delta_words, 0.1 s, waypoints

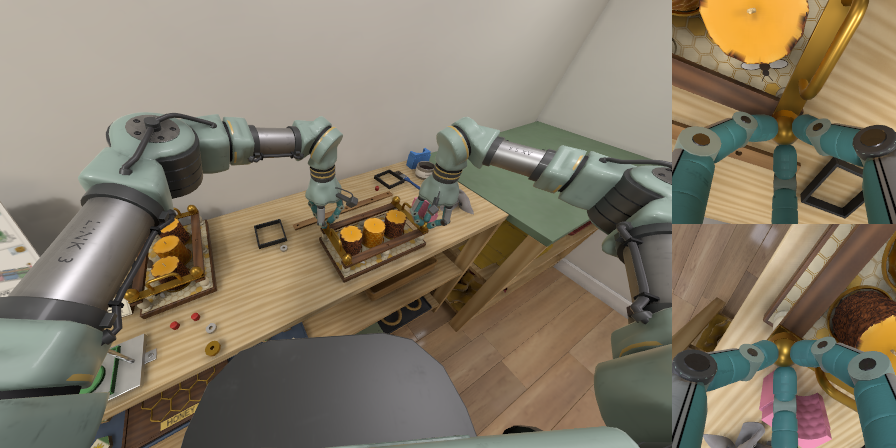R 257 449 454, 0 100 1, -54 -1 84, 11, tips 0 -14 145, 12 7 145, -11 7 146. L -31 450 460, 0 100 0, -16 0 -99, 14, tips 0 16 146, 12 -7 146, -14 -7 145. Base. Head -4 45. Camera 551, 0 71 70, 100 0 0

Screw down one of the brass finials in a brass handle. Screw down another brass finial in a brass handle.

R right 1 down 2 near 1 tipaway 0 open 6t500498500i503501500m497501500 L down 2 tipaway 0 open 6t500503500i503499500m498499500 B500500500 E504500
